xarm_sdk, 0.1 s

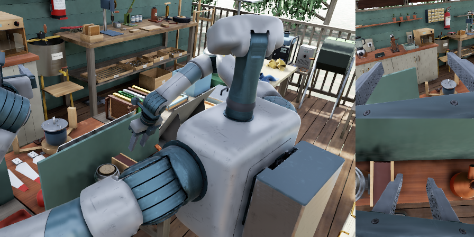R 570 -130 208, 40 -1 -92, -2 -100 1, 48. L 568 344 621, 98 -20 -7, -20 -98 3, 128. Base. Camera -254 543 918, 59 -65 -47, -71 -70 8
right.set_servo_cartesian([570.2, -129.5, 207.5, 179.7, -23.6, -1.1])
right.set_gripper_position(316)
left.set_servo_cartesian([568.4, 344.1, 621.0, 155.4, -85.5, 13.1])
left.set_gripper_position(850)
base.move(0.0, 0.0, 0.0)

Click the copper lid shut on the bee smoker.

right.set_servo_cartesian([575.7, -191.6, 192.5, 179.7, -24.1, -8.6])
right.set_gripper_position(313)
left.set_servo_cartesian([568.4, 344.4, 621.0, 155.6, -85.6, 12.9])
base.move(-0.1, 0.1, 0.0)
